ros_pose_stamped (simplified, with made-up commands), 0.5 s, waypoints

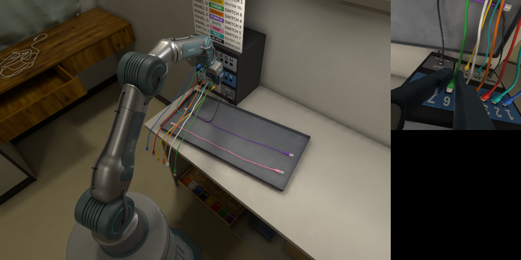R 754 220 901, 35 3 -94, -2 100 2, 10. Base. Camera 61 -424 1681, 40 50 -77, 70 -71 -9
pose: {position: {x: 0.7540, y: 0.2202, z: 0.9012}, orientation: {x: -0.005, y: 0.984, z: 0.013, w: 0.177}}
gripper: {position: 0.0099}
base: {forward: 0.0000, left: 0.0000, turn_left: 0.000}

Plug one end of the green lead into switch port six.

pose: {position: {x: 0.7599, y: 0.2201, z: 0.9011}, orientation: {x: -0.005, y: 0.984, z: 0.013, w: 0.177}}
gripper: {position: 0.0000}
base: {forward: 0.0002, left: 0.0000, turn_left: 0.000}
